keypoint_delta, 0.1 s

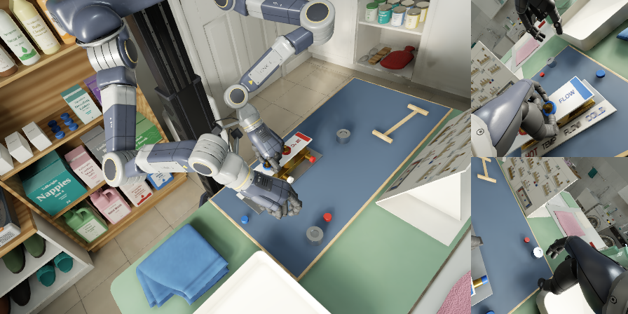R -36 620 401, 0 100 1, 97 0 -23, 53, tips 15 13 124, 24 81 125, 6 81 126, -10 40 66, -21 39 60. L -51 687 591, 0 100 0, -61 0 79, 18, tips 16 -24 107, 17 -68 108, 6 -45 64, -10 -42 57, -21 -41 52. Base. Camera 780, -16 71 68, 98 22 0

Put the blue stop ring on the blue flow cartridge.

R536531492497501501506501499t500500500i500500500m500500500r500500500l500500500 L503490501497499505503499496t499504500i499495500m500500501r500501500l501500500 B500500500
